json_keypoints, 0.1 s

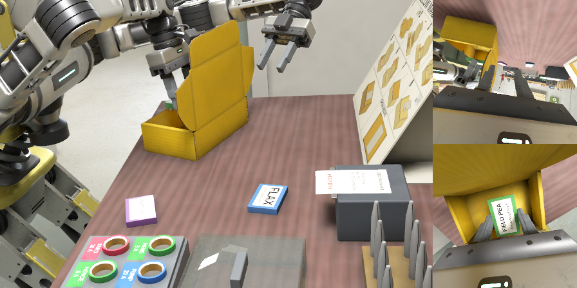R 376 22 916, 23 -8 -97, -31 -95 1, 52. L 543 149 951, -31 -75 -58, 92 -38 0, 42. Base. Camera 793 -1135 1377, -27 86 -42, 96 25 -9
{"right": {"points": [348.8, 31.9, 1032.4, 386.9, 56.2, 915.5, 364.7, -12.1, 916.2]}, "left": {"points": [579.9, 239.2, 1020.0, 571.0, 137.0, 950.7, 514.0, 160.5, 950.7]}, "base": [0.0, 0.0, 0.000]}

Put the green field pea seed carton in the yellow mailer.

{"right": {"points": [364.3, 48.1, 984.3, 402.6, 72.6, 867.8, 381.5, 6.0, 867.9]}, "left": {"points": [580.0, 239.1, 1019.8, 571.1, 136.8, 950.4, 514.1, 160.3, 950.5]}}
